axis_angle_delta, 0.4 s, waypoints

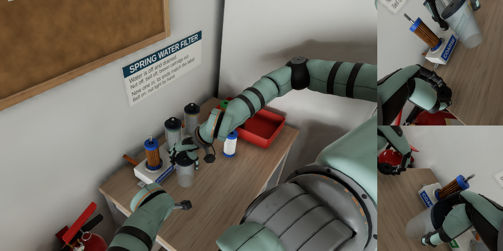R 433 153 85, 0 0 -100, 81 59 0, 61, tips 13 1 105, 18 74 106, 3 75 106. L 368 303 38, 0 0 -100, -99 14 0, 20, tips 12 -23 104, 19 -56 105, 3 -55 104. Base. Camera -13 420 670, 65 -42 -64, -55 -84 -1

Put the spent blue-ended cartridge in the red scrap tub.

right position: 1.2 0.9 8.2; gripper: 7.0; thumb: 0.0 -0.3 0.0; index: -0.1 0.6 0.0; middle: 0.0 0.6 0.0
left position: 0.0 0.0 0.0; gripper: 0.6; thumb: 0.3 -2.3 -0.8; index: -0.2 1.5 -0.5; middle: 0.1 0.6 -0.2
base: 0.0 0.0 0.0
